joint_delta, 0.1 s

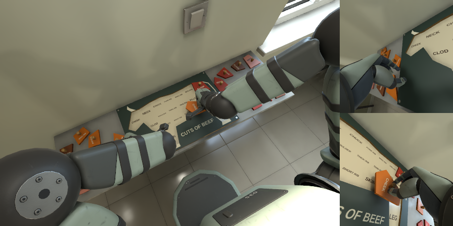R joints 135 4 44 123 56 11 34, 464 -102 69, 0 -1 -100, 96 -28 0, 3, tips 13 28 105, 13 51 105, 5 37 60, -9 34 54. L joints 136 12 41 133 66 9 56, 427 191 67, 1 -1 -100, -77 -63 0, 14, tips 13 -21 104, 13 -58 106, 5 -37 62, -8 -34 55. Torso joints 727. Base. Camera 231 108 649, 40 -13 -91, -44 -90 -6

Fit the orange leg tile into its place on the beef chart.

R479497515441416518319497t500502499i500498499m500500500r500500500 L508536465523535459590501t500500501i499500500m500500500r500500499 B500500500
